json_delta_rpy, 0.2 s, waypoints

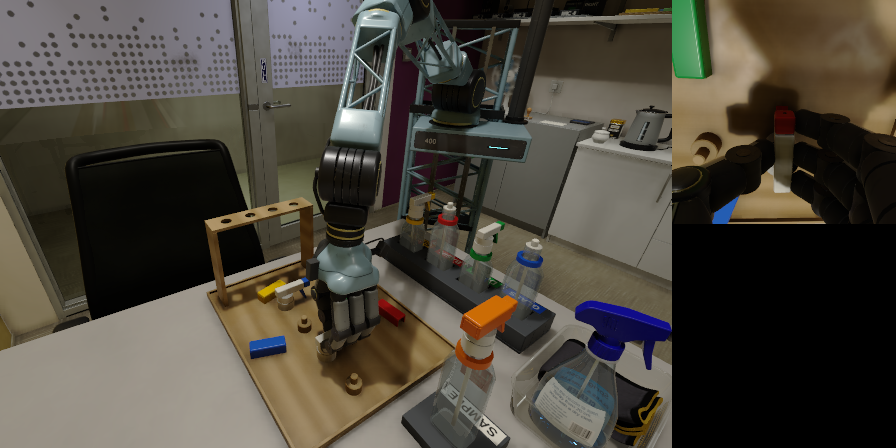R 902 -122 61, 11 -2 -99, 59 81 5, 10, tips 0 -18 175, 30 15 178, 0 15 177, -30 16 177. Base. Camera 1329 19 508, -84 -29 -47, -33 94 2

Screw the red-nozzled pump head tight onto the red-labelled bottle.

{"arm": {"position": {"x": -1.1, "y": 0.6, "z": 35.8}, "grip": 0.00, "thumb": {"thumb_x": 0.0, "thumb_y": 22.9, "thumb_z": -11.0}, "index": {"index_x": 0.0, "index_y": -13.0, "index_z": -5.0}, "middle": {"middle_x": 0.0, "middle_y": -11.9, "middle_z": -4.6}, "ring": {"ring_x": 0.0, "ring_y": -12.0, "ring_z": -4.6}}}
